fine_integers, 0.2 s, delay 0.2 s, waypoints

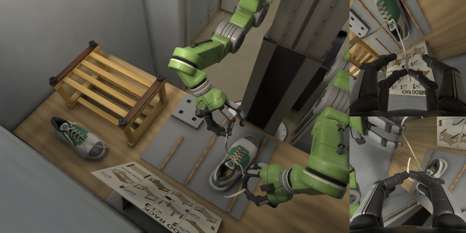R 512 -24 316, 12 74 -66, 39 -65 -65, 0, tips 18 -3 143, 18 8 143, -18 31 147, -18 -38 147. L 624 112 284, 10 -39 -92, 60 76 -26, 53, tips 18 38 147, 18 -31 147, -18 -6 143, -18 6 143. Base. Camera 878 60 1024, -38 -31 -87, -57 82 -4
51215,-2429,31622,-22851,-4086,-3449,0,1776,-299,14328,1842,794,14346,-1842,3114,14687,-1842,-3762,14662,62448,11205,28437,8910,27372,-5151,5314,1830,3800,14652,1842,-3115,14656,-1842,-590,14292,-1842,618,14288,0,0,0

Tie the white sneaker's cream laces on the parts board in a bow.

49575,-2660,31955,-21940,-3722,-3567,0,1812,446,13953,1842,-396,13733,-1842,3205,14734,-1842,-3772,14744,62419,12991,27922,10842,25164,-5624,5291,1830,3811,14650,1842,-3123,14650,-1842,440,13793,-1842,-407,13805,-21,35,0
